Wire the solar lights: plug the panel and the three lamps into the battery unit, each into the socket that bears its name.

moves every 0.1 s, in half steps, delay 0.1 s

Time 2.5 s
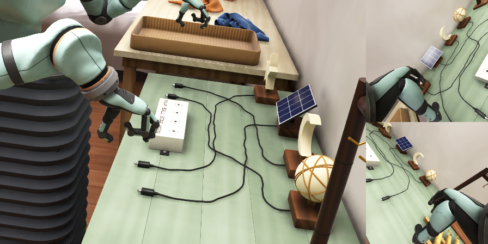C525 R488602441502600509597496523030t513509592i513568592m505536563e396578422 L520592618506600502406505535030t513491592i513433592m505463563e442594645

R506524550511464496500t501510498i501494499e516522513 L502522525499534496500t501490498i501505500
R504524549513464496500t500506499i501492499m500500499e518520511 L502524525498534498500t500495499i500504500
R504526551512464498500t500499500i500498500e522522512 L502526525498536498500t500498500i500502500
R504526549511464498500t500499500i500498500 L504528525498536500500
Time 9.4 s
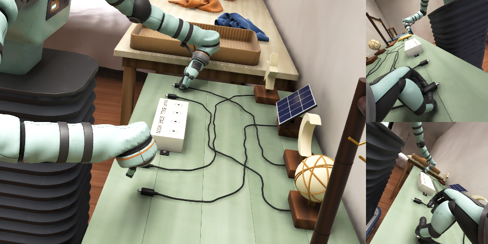C525 R492637477488593534542474587016t514519590i514559591m505537562e422591421 L517652639458591500501500600005t515475590i515450592m505463562e474587645

L496482499t501492496i502508495m500500497
L499462492499502494500t501488494i502511493
L506434473497506479500t501494497i501506496
L512416453497508469500i500505497m500500497
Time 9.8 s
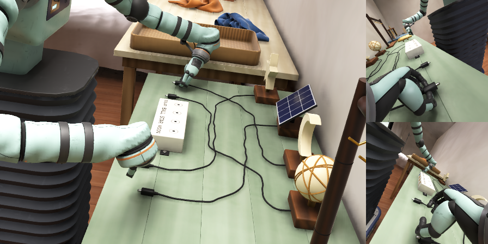C525 R492637477487593534542474587016t514519590i514559591m505537562e422591421 L518644637465594501504500600003t515473589i516451591m505463560e467586651

L517416434495506469500t501493497i501507496
L521426422495506471500t501491497i502508496m500500497
L524436415495506471500t501490496i502510495m500500497
L525444409494504473500t501488495i502511494
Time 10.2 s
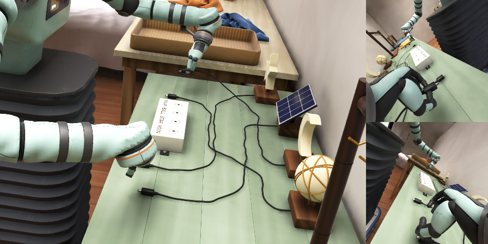C525 R492637477488593534542474587016t514519590i514559591m505537562e422591421 L522630623485599501508500600003t515473589i516451591m505463557e463585655

L524450405494504473500t501488494i501512493m500500498
L522456404496504473500m500500498
L520460402496504475500t501485493i502514492m500500498e523526461
L518464400494504475500t502485493m500499498
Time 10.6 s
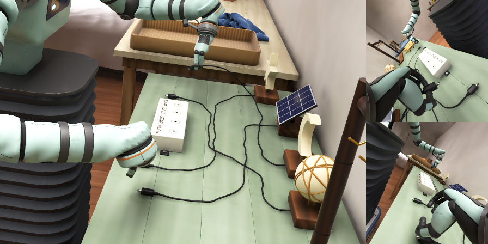C525 R492637477488593534542474587016t514519590i514559591m505537562e422591421 L529619600507600499512500599003t515473589i517452591m506463554e467589650

L516470399494504473500t501488495i501512494
L512474399494504473500t502489495
L509478396494504473500t502487494i502513493
L505482395495504471500t502485493i502514491e513536435
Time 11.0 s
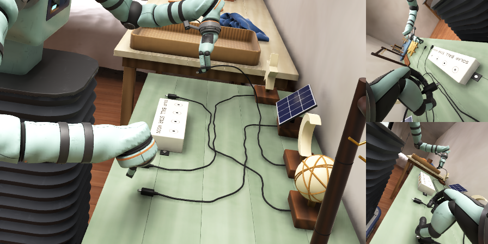C525 R492637477488593534542474587016t514519590i514559591m505537562e422591421 L534614580524597496515501599003t515473590i517452592m506462553e471594639

L499488394495504469500e505542430
L491492395493504468500e495542430
L482500398491504466500e483546432
L475506403492506464500e466548434
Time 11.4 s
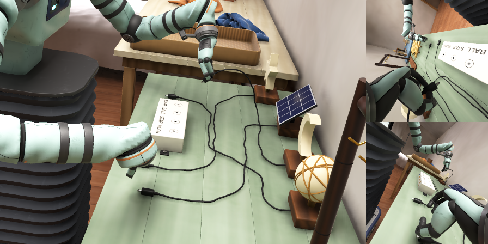C525 R492637477488593534542474587016t514519590i514559591m505537562e422591421 L534612556546589491518500598003t515472590i515452591m506462553e471604624

L466514413492506462500
L457520426492506462500
L451526441492506464500
L447530455490506464500t502488494i503512493
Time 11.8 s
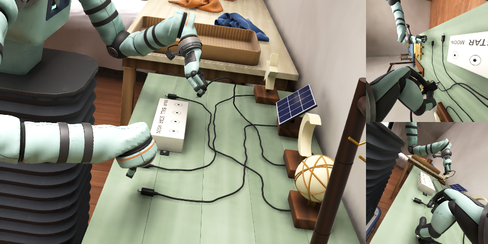C525 R492637477488593534542474587016t514519590i514559591m505537562e422591421 L526616536570570484523500597003t515472590i515452591m506462553e458614614

L446534469490506464500t501493497i501507496
L450534482490506464500t501494498i501506497
L459532491491506468500
L468528497492506474500
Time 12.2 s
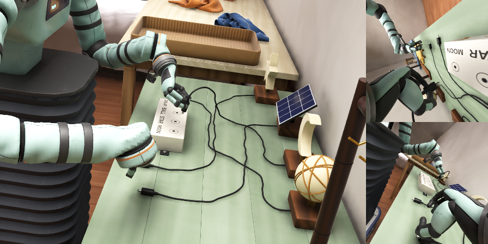C525 R492637477488593534542474587016t514519590i514559591m505537562e422591421 L517622531583550477527500596004t515473590i515451592m506462553e441619615

L478528500495504483500
L486524502
hold
L498500502500500500500
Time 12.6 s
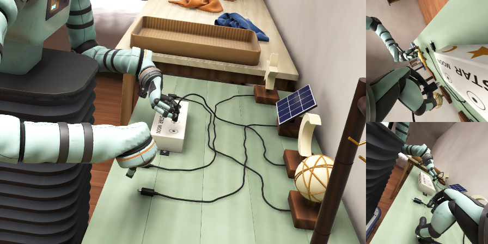C525 R492637477488593534542474587016t514519590i514559591m505537562e422591421 L513628530587541474529500596004t515473590i515451592m506462553e436619618

hold
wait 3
L499498504
hold
hold
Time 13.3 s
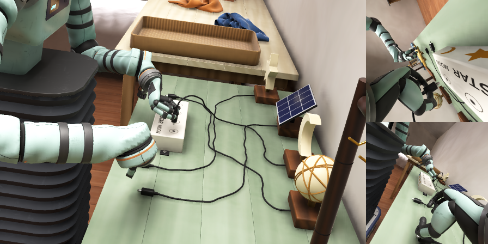C525 R492637477488593534542474587016t514519590i514559591m505537562e422591421 L514628530587541474529500596004t515473590i515451592m506462553e436619618

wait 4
L498504502499500494500
L498510502500500490500
L500514502499500492500
L500516502
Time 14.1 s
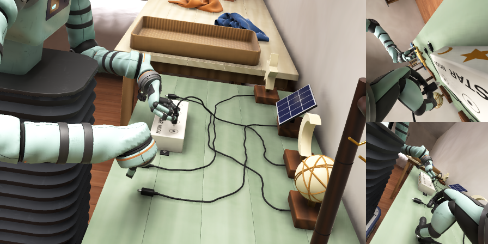C525 R492637477488593534542474587016t514519590i514559591m505537562e422591421 L514630530589536474529499596004t515473590i515451592m506462553e435619619

L498516502
L498512502e496502497
L498506502
hold
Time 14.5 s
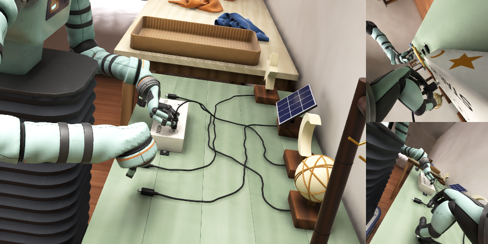C525 R492637477488593534542474587016t514519590i514559591m505537562e422591421 L514633530590536474529499596004t515473590i515451592m506462553e435619619

L500500502t501491496i502508496
Lt501490495i502510494
Lt502486493i503513492
Lt503481489i504518487
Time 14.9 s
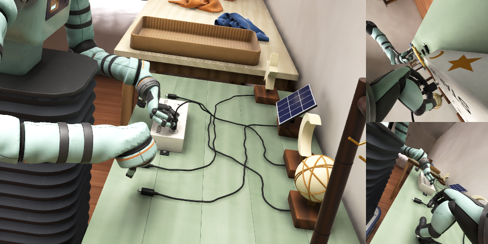C525 R492637477488593534542474587016t514519590i514559591m505537562e422591421 L514633530589536474529499596003t515473590i515451591m506462553e435619619

L500502502t503478486i505520484
L500506502
L499508504t504478486i505521484
L497510504
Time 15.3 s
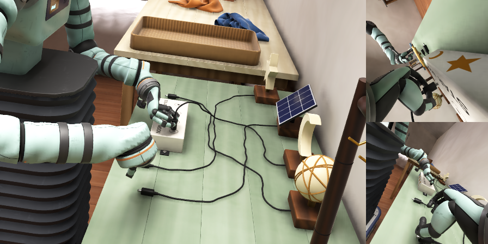C525 R492637477488593534542474587016t514519590i514559591m505537562e422591421 L514634530590536474529499596002t514472589i515451591m506462553e435619619

L498512502
L500514502
L500514502
L499514504
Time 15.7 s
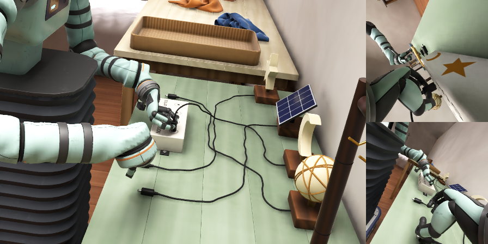C525 R492637477488593534542474587016t514519590i514559591m505537562e422591421 L514635530590536474529499596002t513472590i515451591m506462553e435619619

L497516504
L500498502500500500500
L498496502
hold
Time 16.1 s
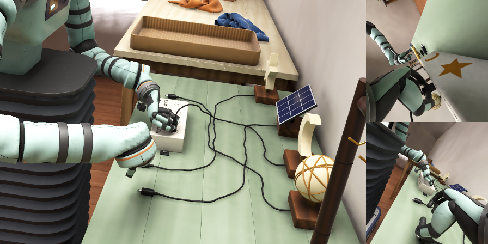C525 R492637477487593534542474587016t514519590i514559591m505537562e422591421 L514635530589536473529499596002t514472590i515451591m506462553e436619619

hold
hold
hold
L498498502
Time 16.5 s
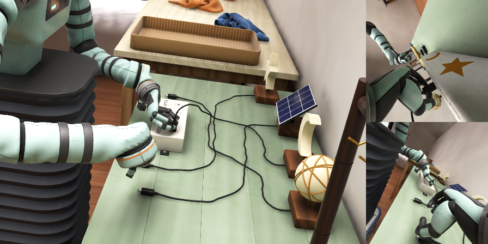C525 R492637477488593534542474587016t514519590i514559591m505537562e422591421 L514635530590536473529499596002t514472590i515452591m506462553e435619619

hold
hold
L498498502
hold
Lt503478486
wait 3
R503494494496494501500 Lt502488494i503512493
R510492485491488505500 Lt501500500i500501500
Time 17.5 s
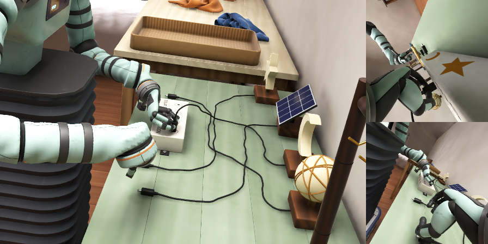C525 R493637476486594532540476589016t514519590i514559591m505537562e423591420 L514635530590536473529499596002t514472590i515451592m506462553e435619619

R519492481489484506500 Lt500501500i500499500
R526494478485480508500 L498496502t500502500i500499500
R532498481482478509500 L485496508502500500500i500498499
R535502483482480509500 L470496511t500502499i500498499
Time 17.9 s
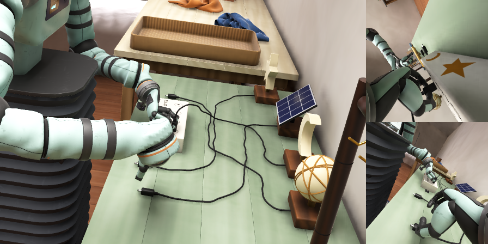C525 R499637471476595518527488596016t514519590i514559591m505537562e435587420 L512635531589536474529498596006t513474590i515449592m506462553e434619619

R536504488485480508500 L459492514t500508500i499491499m500501503
R536506492485482506500 L459490516t500507500m500500505
R531508497487486504500 L474494510t500505501m500500505
R522506500491490503500 L489498504m500500505
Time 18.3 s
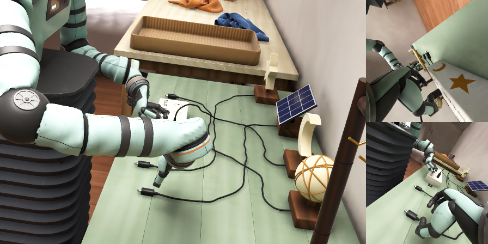C525 R506639469471595507516498599016t514519590i514559591m505537562e449585424 L505634533589536474529498596016t513481590i514441591m506462557e427619622

R512502500496494501500 Lm500500504
Lm500501504
hold
hold
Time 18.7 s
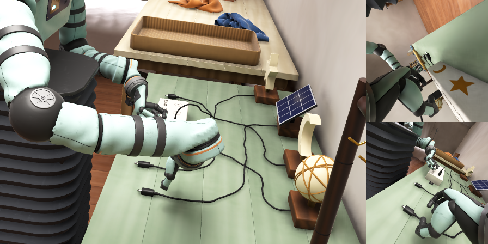C525 R507640469470595504513500599016t514519590i514559591m505537562e451585425 L505634533589536474529498596017t513481591i514440591m505463562e427619622

hold
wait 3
R497496504
hold
hold
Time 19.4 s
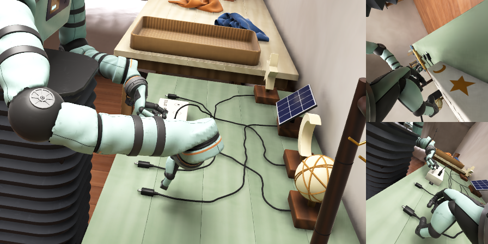C525 R507639469470595504513500599016t514519590i514559591m505537562e451585425 L505634533589536474529498596017t513481591i514440591m505463562e427619622

hold
R489506506499500504500
R476516510501500508500
R470524511502500512500
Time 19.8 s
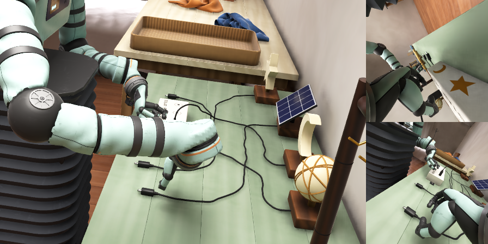C525 R504642470466594505513500599016t514519590i514559591m505537562e451586425 L505634533589536474529498596017t513481591i514440591m505463562e427619622

R469530513502500514500
R478534511501500516500
R487534506501500516500
R493526503502498511500
